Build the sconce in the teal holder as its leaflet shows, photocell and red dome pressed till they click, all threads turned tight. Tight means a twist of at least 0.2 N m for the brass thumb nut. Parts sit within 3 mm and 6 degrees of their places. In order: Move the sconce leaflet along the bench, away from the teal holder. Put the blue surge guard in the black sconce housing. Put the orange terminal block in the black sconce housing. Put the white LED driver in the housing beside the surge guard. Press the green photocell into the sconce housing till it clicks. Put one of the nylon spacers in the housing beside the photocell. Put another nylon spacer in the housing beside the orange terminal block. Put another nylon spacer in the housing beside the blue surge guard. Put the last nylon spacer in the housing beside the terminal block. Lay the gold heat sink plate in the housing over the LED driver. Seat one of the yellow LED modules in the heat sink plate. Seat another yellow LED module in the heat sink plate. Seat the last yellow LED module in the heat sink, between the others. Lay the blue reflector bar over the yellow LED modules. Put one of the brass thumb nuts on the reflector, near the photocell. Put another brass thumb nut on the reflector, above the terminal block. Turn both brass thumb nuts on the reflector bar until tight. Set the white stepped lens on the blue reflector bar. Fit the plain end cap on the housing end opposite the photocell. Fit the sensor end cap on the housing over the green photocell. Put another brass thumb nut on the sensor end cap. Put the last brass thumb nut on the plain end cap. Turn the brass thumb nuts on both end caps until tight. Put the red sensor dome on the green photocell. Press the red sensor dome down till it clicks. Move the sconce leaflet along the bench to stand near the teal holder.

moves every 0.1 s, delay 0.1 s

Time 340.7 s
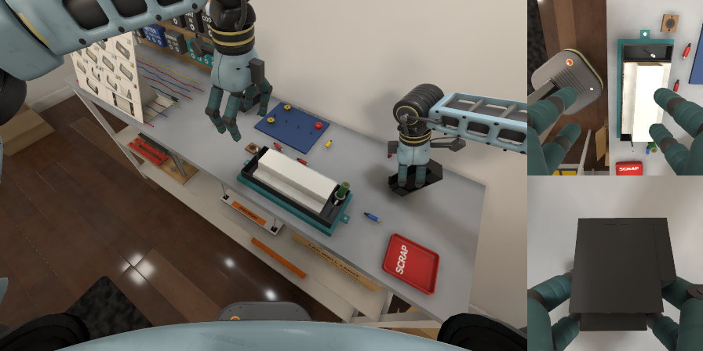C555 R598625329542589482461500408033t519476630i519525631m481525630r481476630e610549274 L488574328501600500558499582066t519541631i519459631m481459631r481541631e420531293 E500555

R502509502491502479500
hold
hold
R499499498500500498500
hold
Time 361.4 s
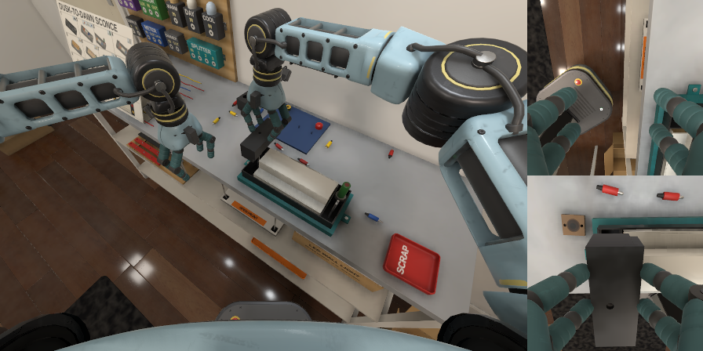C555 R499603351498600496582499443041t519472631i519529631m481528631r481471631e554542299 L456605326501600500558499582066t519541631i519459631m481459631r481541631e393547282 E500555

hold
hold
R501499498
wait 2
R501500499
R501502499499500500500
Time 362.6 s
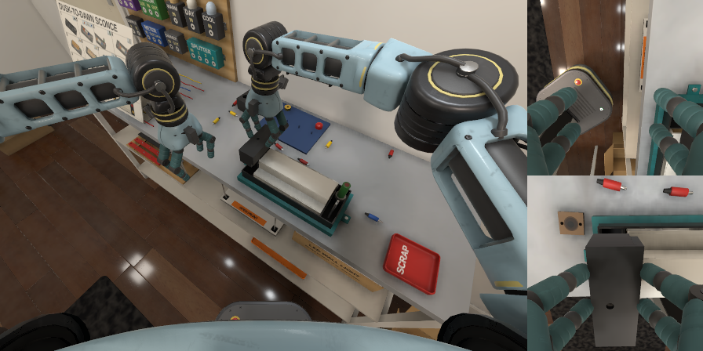C555 R498608351498600495582499443041t519472631i519529631m481529631r481471631e553544299 L456605326501600500558499582066t519541631i519459631m481459631r481541631e393547282 E500555

R501506499
R501506499
R501506499
R501506498
R501506498
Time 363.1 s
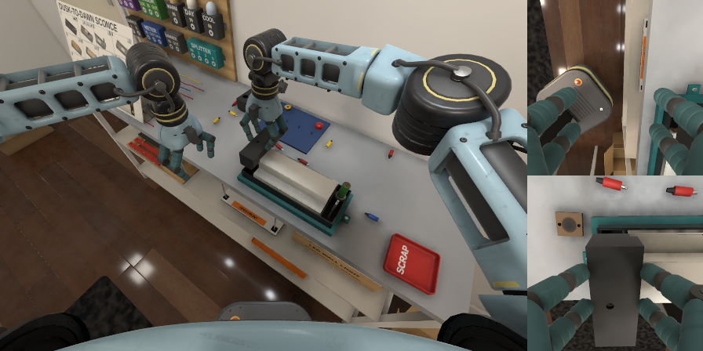C555 R498611351497600495582499443041t519472631i519529631m481529631r481471631e553546299 L456605326501600500558499582066t519541631i519459631m481459631r481541631e393546282 E500555

R501506498
R501506499
R501506499
R501505499
R501505498
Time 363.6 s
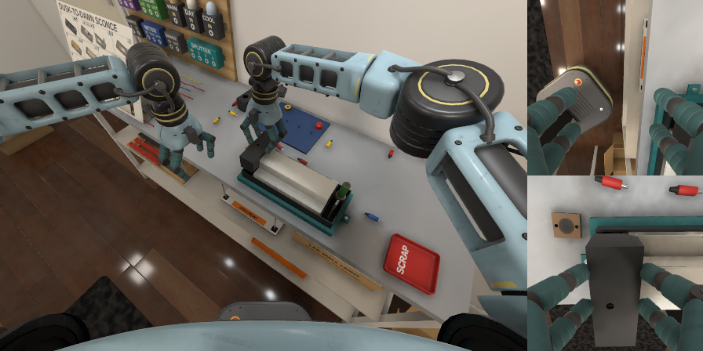C555 R498614351498600495582499443041t519472631i519529631m481529631r481471631e552547299 L456605326501600500558499582066t519541631i519459631m481459631r481541631e393546282 E500555

R501505498
R501506498
R501506499
R501505499
hold
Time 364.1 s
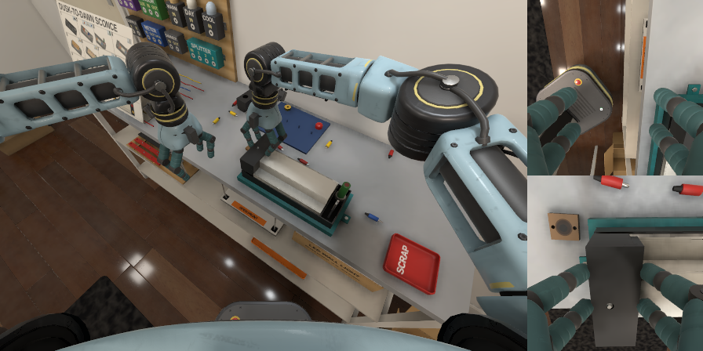C555 R498617351498600495582499443041t519472631i519529631m481529631r481471631e552549300 L456605326501600500558499582066t519541631i519459631m481459631r481541631e393546282 E500555

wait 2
Rt500504499i500491498m500492498r500508498
Rt500501500i500501500m500501500r500501500
Rt500498500i500502500m500502500r500498500
Rt500496500i500504500m500504500r500496500
Ri500503500
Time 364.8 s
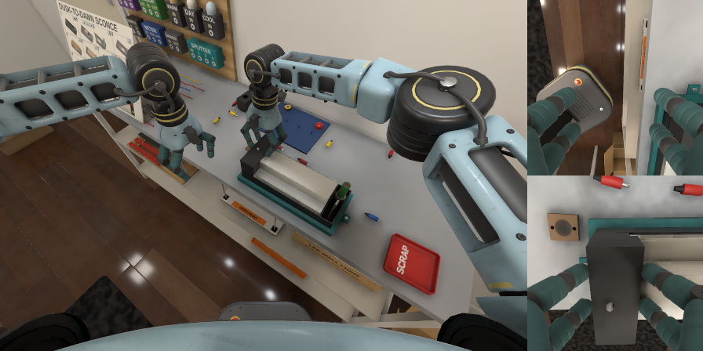C555 R498617351498600495582499443044t519471631i519531631m481530631r481470631e552549300 L456605326501600500558499582066t519541631i519459631m481459631r481541631e393546282 E500555

Rm500503500r500497500
Ri500502500m500502500r500498500
Rt500499500
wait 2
R502488498500501500500t500498500i500501500m500502500r500498500
R504476497500503500500
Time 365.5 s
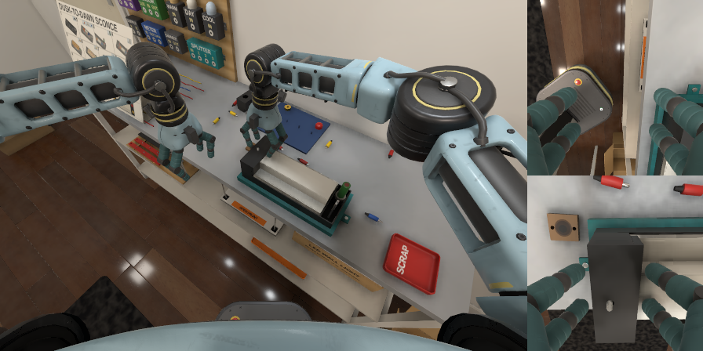C555 R498617351497600495582499443051t519466631i519534631m481533631r481467631e552549300 L456605326501600500558499582066t519541631i519459631m481459631r481541631e393546282 E500555

R516468494500512500500i500501500
R531469489500524500500
R549479483500538501500e558475492
R562488479500548501500
R569496476500554502500
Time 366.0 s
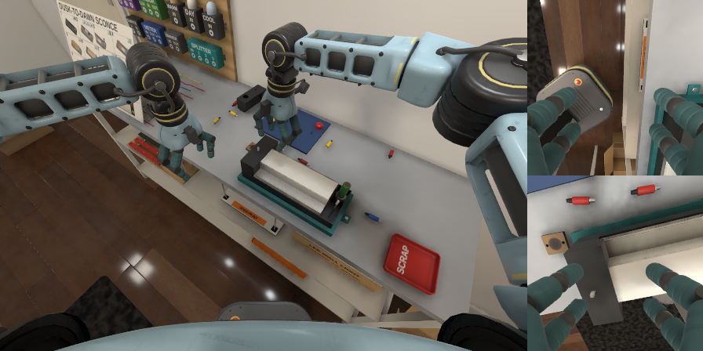C555 R509606348496600497561500421054t519465631i519535631m481535631r481465631e564541298 L456605326501600500558499582066t519541631i519459631m481459631r481541631e393546282 E500555

R570498475499556502500
R570499474499556502500
R570499475499556501500
R569499475499556501500
R569499475499556501500e549499457
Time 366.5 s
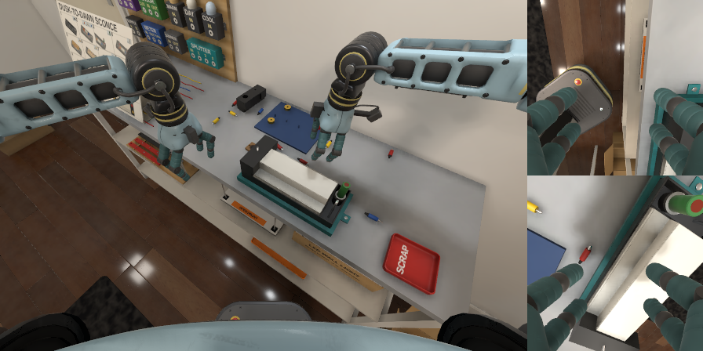C555 R537605338492600503484502401054t519465631i519535631m481535631r481465631e594535286 L456605326501600500558499582066t519541631i519459631m481459631r481541631e393547282 E500555

R569499475499556501500e545501454
R568499475499555501500e541507452
R566499476499554501500e538518452
R563500477499551500500e532523454
R555500480499545500500
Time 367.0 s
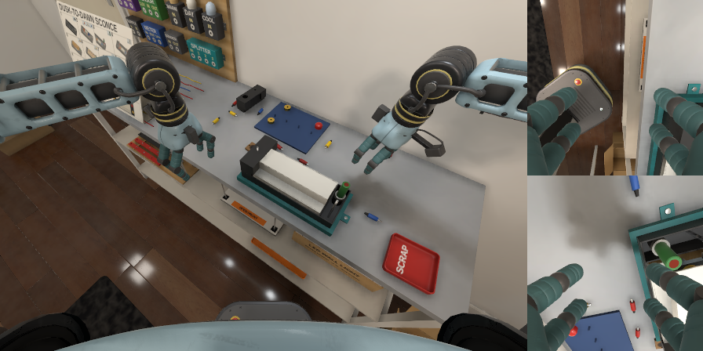C555 R566605329494599509417500444054t519465631i519535631m481535631r481465631e614537266 L455605327501600500558499582066t519541631i519459631m481459631r481541631e393547282 E500555

R545500484499537500500
R528499489499523499500
R513500494500512499500
hold
R500500499
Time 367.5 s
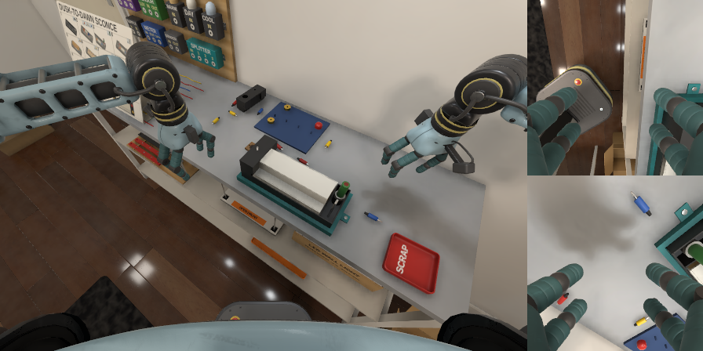C555 R580605324498599510402500481054t519465631i519535631m481535631r481465631e621544253 L455605327501600500558499582066t519541631i519459631m481459631r481541631e392546282 E500555

hold
hold
hold
R499499499
R498499499
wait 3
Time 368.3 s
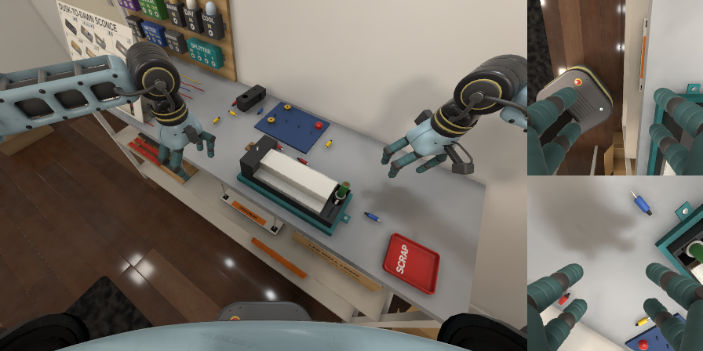C555 R580605324498599510402500482054t519465631i519535631m481535631r481465631e621544253 L455605327501600500558499582066t519541631i519459631m481459631r481541631e393546282 E500555

hold
B503504500
B507510500
B512518500
B517525500
B522533500
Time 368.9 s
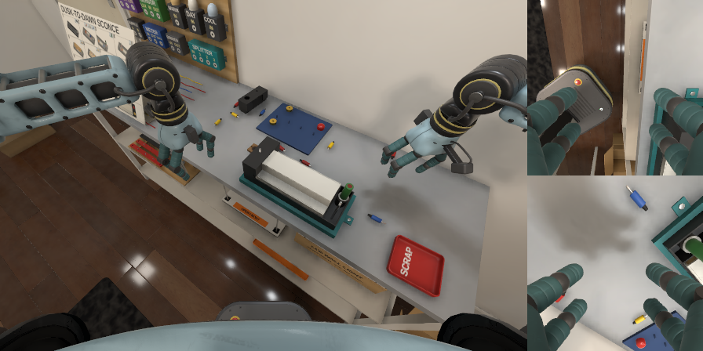C555 R580605324498599511402500482054t519465631i519535631m481535631r481465631e620544254 L455604327501600500558500582066t519541631i519459631m481459631r481541631e391547283 E500555

R498499500 B527539500
B530544500
B534549500
B536553500
B539557500
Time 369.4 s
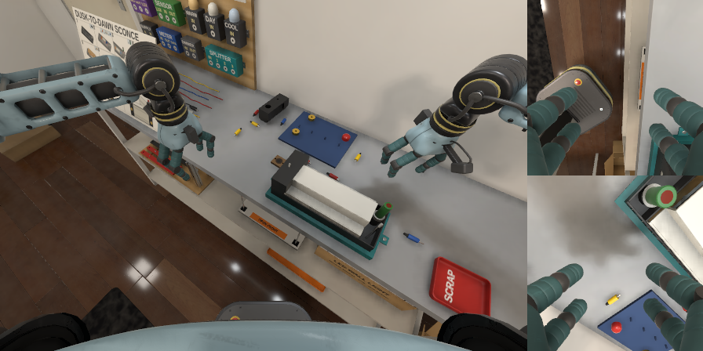C555 R580605324498599510402500482054t519465631i519535631m481535631r481465631e621544253 L455605327501600500558499582066t519541631i519459631m481459631r481541631e392547282 E500555

B540559500
B541560500
B541560500
B541560500
B540558500
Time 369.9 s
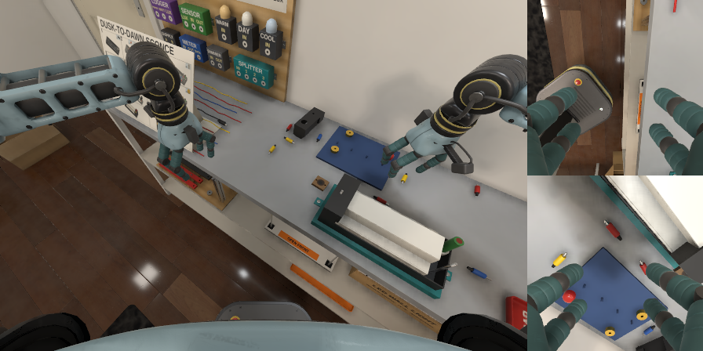C555 R580605324498599510402500482054t519465631i519535631m481535631r481465631e622544253 L456605327501600500558499582066t519541631i519459631m481459631r481541631e393546282 E500555

B538555500
B535552500
B532548500
B529542500
B525536501
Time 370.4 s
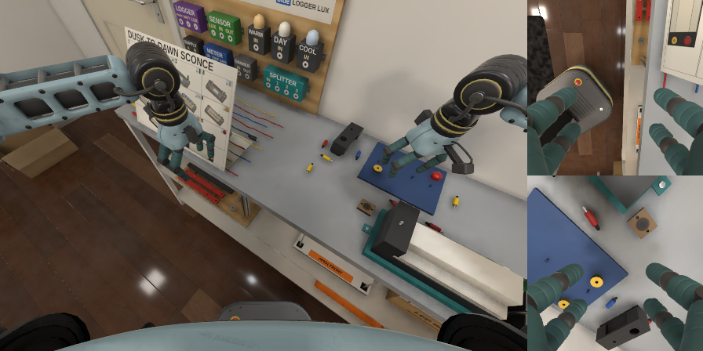C555 R580604323498599510402500482054t519465631i519535631m481535631r481465631e622544252 L456605326501600500558499582066t519541631i519459631m481459631r481541631e393546281 E500555

B520529501
B515522500
B510515499
B505508500
hold
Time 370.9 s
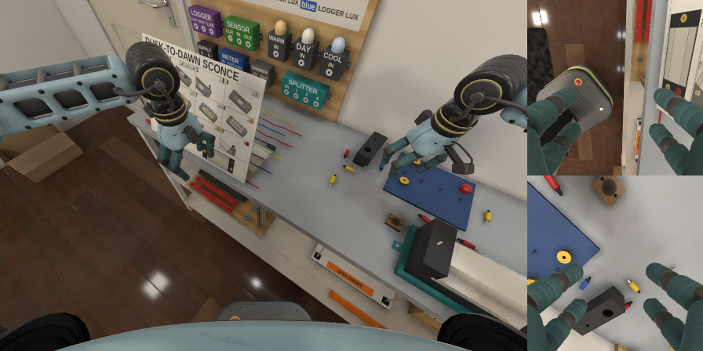C555 R580604323498599510402500482054t519465631i519535631m481535631r481465631e622544252 L456605326501600500558499582066t519541631i519459631m481459631r481541631e393546281 E500555

hold
hold
hold
hold
hold
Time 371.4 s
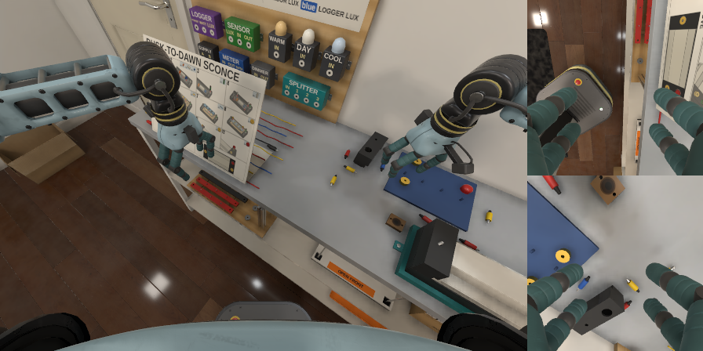C555 R580605324498599510402500482054t519465631i519535631m481535631r481465631e621544253 L455604327501600500558499582066t519541631i519459631m481459631r481541631e392546282 E500555

hold
hold
R510499507500506500500t500505500i500495500m500495500r500505500
R522498517500512500500
R535498527500520500500t500505500i500495500m500495500r500505500
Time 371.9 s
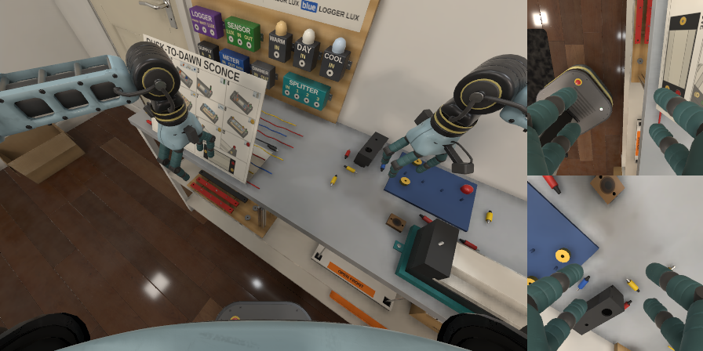C555 R581605324498599510401500483052t519466631i519534631m481534631r481466631e621544253 L455605327501600500558499582066t519541631i519459631m481459631r481541631e393546282 E500555

R543498532500524500500t500505500i500495500m500495500r500505500
R550498537501528499500i500495500m500495500r500505500
R554497540501530499500t500500501i500498500m500499500r500501500
R556498542501531499500t500504500i500493499m500493499r500507499
R555502542501531499500t500500501i500499500m500499500r500501500e480494536
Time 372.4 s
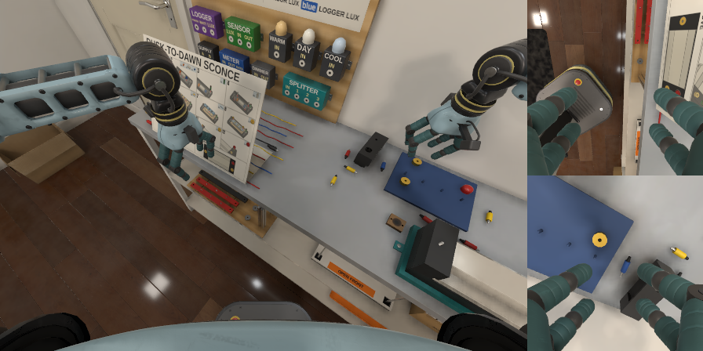C555 R599604338501600510402499518039t519472631i519527631m481528631r481472631e619543259 L455605327501600500558499582066t519541631i519459631m481459631r481541631e392546282 E500555

R551515539501529499500t500505499i500493499m500493499r500507499
R544528534501525499500t500501500i500501500m500501500r500499500
R532540524501518498500
R519546514501511498500r500498501
R509544505t500499500
